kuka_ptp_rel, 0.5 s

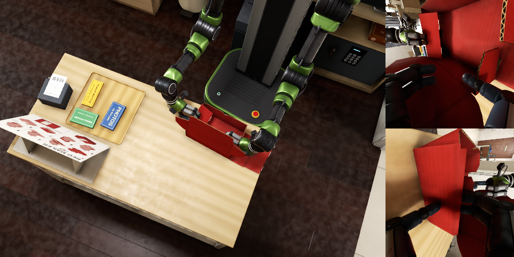R joints 2 15 80 22 -90 -93, 570 -70 828, 3 88 -47, -11 47 88, 30, tips 0 -24 128, 12 24 131, -12 21 132. L joints 4 18 85 15 -95 -91, 602 112 868, 11 -81 -57, 11 58 -81, 44, tips 0 31 129, 12 -30 130, -12 -30 130. Torso joints 613. Base. Camera 1128 227 2548, -28 -16 -95, -52 85 1

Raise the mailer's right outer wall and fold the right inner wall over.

R: PTP_REL {A1 0.03, A2 0.04, A3 -0.11, A4 0.01, A5 0.06, A6 -0.06}
R: GRIP(14.7)
R: SET_thumb({thumb_x 0.0, thumb_y 4.3, thumb_z -1.8})
R: SET_index({index_x 0.0, index_y -1.0, index_z -0.4})
L: PTP_REL {A1 0.00, A2 0.00, A3 0.08, A4 0.00, A5 -0.07, A6 0.03}
L: GRIP(57.7)
L: SET_thumb({thumb_x 0.0, thumb_y 1.1, thumb_z 0.0})
